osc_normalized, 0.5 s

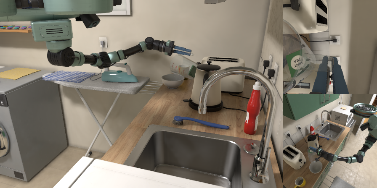R 761 -49 1162, 69 -70 -18, 4 -20 98, 9. Camera -60 -1167 1447, 39 85 -37, 91 -42 -2

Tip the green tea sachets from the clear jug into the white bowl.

[0.035, 0.353, 0.097, -0.523, -0.132, -0.012, 1.00]
